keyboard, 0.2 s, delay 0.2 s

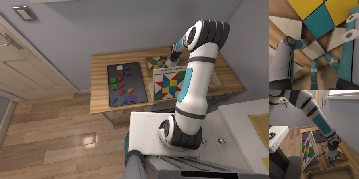R 311 790 601, 4 100 0, 100 -4 8, 60, tips 0 -38 147, 110 -35 132, 23 30 147, -23 30 147, -107 -35 134. Base. Camera 818, 0 89 46, 100 0 0

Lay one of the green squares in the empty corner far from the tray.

> a5 r9 j1 x2 thumb 0 1 0 index 3 -1 -3 middle -1 -1 0 little -3 -1 -2
